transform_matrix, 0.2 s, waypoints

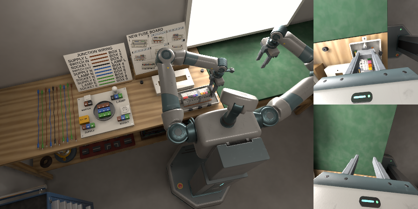R 486 -433 238, 0 0 -100, -100 -7 0, 56. L 428 -108 111, 1 0 -100, -100 -7 -1, 44. Base. Camera -301 381 1408, 46 -6 -88, -18 -98 -3
right matrix: 0.068 -0.998 0.001 0.486 -0.998 -0.068 -0.004 -0.433 0.004 0.000 -1.000 0.238; gripper: 0.056
left matrix: 0.072 -0.997 0.009 0.428 -0.997 -0.072 0.003 -0.108 -0.003 -0.009 -1.000 0.111; gripper: 0.044
base: 0.000 0.000 0.000

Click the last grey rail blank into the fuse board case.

right matrix: 0.068 -0.998 0.001 0.486 -0.998 -0.068 -0.006 -0.432 0.006 0.000 -1.000 0.238
left matrix: 0.065 -0.998 0.010 0.428 -0.998 -0.065 -0.003 -0.104 0.004 -0.009 -1.000 0.104; gripper: 0.034
